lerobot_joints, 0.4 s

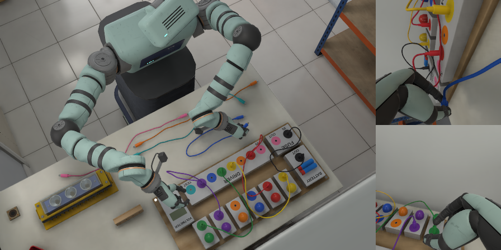R joints 110 75 -63 82 114 -66 76, 712 -211 1018, 11 62 -78, 98 -17 0, 10, tips 13 23 105, 13 55 105, 6 36 63. L joints 146 31 -116 91 131 -123 122, 582 104 905, -16 67 -73, -96 -29 -5, 2, tips 12 -28 105, 13 -48 106, 5 -38 53. Torso joints 83. Base. Camera 945 -320 2180, -34 19 -92, 50 86 -1
{"right_j1.pos": 110.0, "right_j2.pos": 75.1, "right_j3.pos": -63.2, "right_j4.pos": 81.7, "right_j5.pos": 113.7, "right_j6.pos": -65.7, "right_j7.pos": 76.5, "right_grip.pos": 13, "right_thumb_x.pos": 13.0, "right_thumb_y.pos": 22.8, "right_thumb_z.pos": 104.7, "right_index_x.pos": 12.9, "right_index_y.pos": 55.2, "right_index_z.pos": 105.0, "right_middle_x.pos": 5.5, "right_middle_y.pos": 36.5, "right_middle_z.pos": 62.5, "left_j1.pos": 146.0, "left_j2.pos": 30.9, "left_j3.pos": -115.9, "left_j4.pos": 90.5, "left_j5.pos": 131.0, "left_j6.pos": -123.4, "left_j7.pos": 122.0, "left_grip.pos": 2, "left_thumb_x.pos": 11.7, "left_thumb_y.pos": -28.5, "left_thumb_z.pos": 104.6, "left_index_x.pos": 13.3, "left_index_y.pos": -48.1, "left_index_z.pos": 105.7, "left_middle_x.pos": 5.4, "left_middle_y.pos": -37.9, "left_middle_z.pos": 53.0, "t1.pos": 83.4, "forward.pos": 0.0, "left.pos": 0.0, "turn_left.pos": 0.0}

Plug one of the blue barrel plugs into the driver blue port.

{"right_j1.pos": 109.7, "right_j2.pos": 74.9, "right_j3.pos": -63.4, "right_j4.pos": 82.5, "right_j5.pos": 112.7, "right_j6.pos": -64.9, "right_j7.pos": 77.2, "right_grip.pos": 13, "right_thumb_x.pos": 13.0, "right_thumb_y.pos": 22.9, "right_thumb_z.pos": 105.0, "right_index_x.pos": 12.8, "right_index_y.pos": 55.6, "right_index_z.pos": 105.0, "right_middle_x.pos": 5.5, "right_middle_y.pos": 36.4, "right_middle_z.pos": 62.8, "left_j1.pos": 150.1, "left_j2.pos": 35.1, "left_j3.pos": -108.5, "left_j4.pos": 83.8, "left_j5.pos": 132.6, "left_j6.pos": -121.6, "left_j7.pos": 115.5, "left_grip.pos": 0, "left_thumb_x.pos": 12.8, "left_thumb_y.pos": -35.5, "left_thumb_z.pos": 102.6, "left_index_x.pos": 14.2, "left_index_y.pos": -41.1, "left_index_z.pos": 103.9, "left_middle_x.pos": 5.4, "left_middle_y.pos": -36.9, "left_middle_z.pos": 55.2, "t1.pos": 83.2, "forward.pos": 0.2, "left.pos": -0.2, "turn_left.pos": 0.0}
